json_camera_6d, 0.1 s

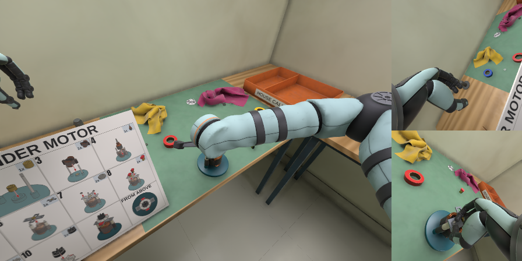R 43 73 531, -2 73 69, 26 -66 71, 1, tips 11 29 90, 16 48 90, 5 37 53. L -347 -64 321, -2 73 69, 22 67 -71, 23, tips 13 -22 104, 20 -57 105, 5 -57 106. Base. Camera 507, 2 -73 -69
{"right": {"position": [0.043, 0.073, 0.531], "rotation": [-0.965, -0.195, 0.174, 0.260, -0.657, 0.707], "gripper": 0.001, "thumb": [0.011, 0.029, 0.090], "index": [0.016, 0.048, 0.090], "middle": [0.005, 0.037, 0.053]}, "left": {"position": [-0.347, -0.064, 0.321], "rotation": [0.976, -0.135, 0.172, 0.218, 0.672, -0.708], "gripper": 0.023, "thumb": [0.013, -0.022, 0.104], "index": [0.020, -0.057, 0.105], "middle": [0.005, -0.057, 0.106]}, "base": [0.000, 0.000, 0.000]}

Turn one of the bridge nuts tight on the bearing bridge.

{"right": {"position": [0.043, 0.075, 0.533], "rotation": [-0.964, -0.196, 0.176, 0.263, -0.656, 0.708], "gripper": 0.004, "thumb": [0.012, 0.028, 0.090], "index": [0.015, 0.051, 0.090], "middle": [0.005, 0.038, 0.053]}, "left": {"position": [-0.348, -0.064, 0.322], "rotation": [0.976, -0.136, 0.171, 0.218, 0.671, -0.708], "gripper": 0.023, "thumb": [0.013, -0.022, 0.104], "index": [0.020, -0.057, 0.105], "middle": [0.005, -0.057, 0.106]}, "base": [0.000, 0.000, 0.000]}
